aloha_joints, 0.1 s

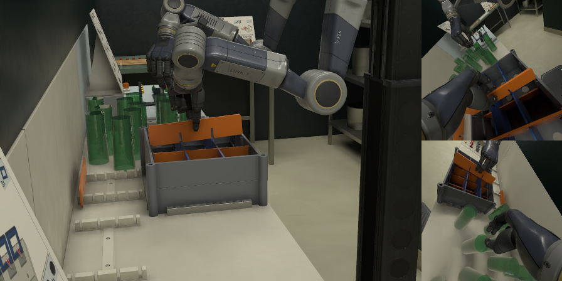R joints 37 28 -21 90 48 -104 -65, 466 -238 192, 0 0 -100, 42 91 0, 15, tips 15 32 124, 23 62 125, 6 62 125, -10 40 66, -22 39 59. L joints 11 23 -9 84 48 -105 -76, 437 100 152, -5 -10 -99, -1 100 -10, 0, tips 15 -40 124, 24 -53 125, 6 -54 125, -10 -43 56, -22 -42 51. Torso joints 722. Base. Camera 607 1367 475, -15 -95 -27, -99 17 -3
[0.184, 0.403, -0.164, 1.474, 0.843, -1.829, -1.332, 0.00, 0.015, -0.040, 0.124, 0.024, -0.053, 0.125, 0.006, -0.054, 0.125, -0.010, -0.043, 0.056, -0.022, -0.042, 0.051, 0.639, 0.487, -0.359, 1.579, 0.838, -1.821, -1.135, 0.15, 0.015, 0.032, 0.124, 0.023, 0.062, 0.125, 0.006, 0.062, 0.125, -0.010, 0.040, 0.066, -0.022, 0.039, 0.059, 0.722, 0.000, 0.000, 0.000]

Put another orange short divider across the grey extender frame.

[0.186, 0.394, -0.163, 1.476, 0.843, -1.814, -1.349, 0.00, 0.017, -0.056, 0.117, 0.022, -0.045, 0.122, 0.006, -0.046, 0.121, -0.010, -0.042, 0.056, -0.021, -0.041, 0.052, 0.639, 0.487, -0.359, 1.579, 0.838, -1.821, -1.135, 0.15, 0.015, 0.033, 0.124, 0.023, 0.062, 0.125, 0.006, 0.062, 0.125, -0.010, 0.040, 0.066, -0.021, 0.039, 0.059, 0.722, 0.000, 0.000, 0.000]
